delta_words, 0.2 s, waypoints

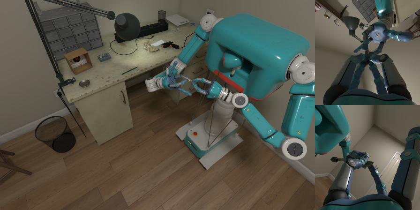R 138 544 614, 78 -51 -37, -44 -3 -90, 9, tips 0 -11 124, 96 0 108, 0 12 124, -94 0 110. L 179 544 593, -90 -10 43, -4 99 14, 3, tips 0 8 122, 5 0 122, 0 -8 123, -4 0 123. Camera 1540, 0 77 64, 100 -1 0

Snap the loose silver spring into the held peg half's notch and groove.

R left 1 tipaway 0 close 9t500503498i499500501m500494497r499500499 L down 1 tipaway 0 close 3t501474480i472499477m502536465r532499471
